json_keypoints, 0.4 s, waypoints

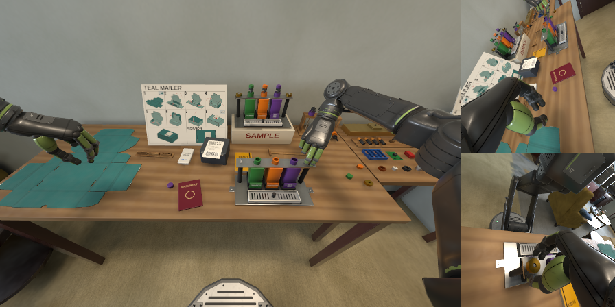R 492 -286 147, 0 1 -100, -81 58 1, 35, tips 15 21 125, 23 72 126, 6 72 126, -10 41 66, -22 39 59. L 399 399 237, 0 0 -100, -47 88 -1, 14, tips 15 -32 124, 23 -61 126, 7 -61 125, -10 -40 66, -21 -39 59. Base. Head 0 43. Camera 105 1 531, 73 0 -68, 0 -100 0
{"right": {"points": [492.4, -287.8, 267.3, 514.9, -302.4, 147.1, 469.8, -270.3, 147.5], "thumb": [14.9, 21.2, 124.6], "index": [23.4, 71.8, 125.9], "middle": [6.0, 71.6, 125.6], "ring": [-10.3, 40.6, 65.7], "little": [-21.8, 39.3, 59.3]}, "left": {"points": [398.3, 399.6, 357.3, 390.7, 414.0, 237.2, 406.7, 384.1, 237.4], "thumb": [14.8, -32.2, 124.2], "index": [23.5, -61.4, 125.6], "middle": [6.5, -60.8, 125.1], "ring": [-9.7, -40.0, 65.9], "little": [-21.3, -38.7, 59.3]}, "base": [0.0, 0.0, 0.000], "head": [0.000, 0.749]}

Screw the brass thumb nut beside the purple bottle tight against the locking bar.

{"right": {"points": [492.8, -288.1, 264.7, 510.6, -300.1, 144.7, 475.0, -274.5, 144.8], "thumb": [14.9, 27.2, 124.6], "index": [23.4, 64.8, 125.9], "middle": [6.0, 65.6, 125.6], "ring": [-10.3, 40.6, 65.5], "little": [-21.5, 39.3, 59.3]}, "left": {"points": [398.9, 399.4, 357.2, 391.1, 414.0, 237.1, 407.0, 384.1, 237.3], "thumb": [14.8, -32.4, 124.1], "index": [23.3, -62.0, 125.3], "middle": [6.5, -61.3, 124.4], "ring": [-9.7, -40.0, 66.0], "little": [-21.0, -38.6, 59.2]}, "base": [0.1, -0.1, 0.000], "head": [0.002, 0.749]}
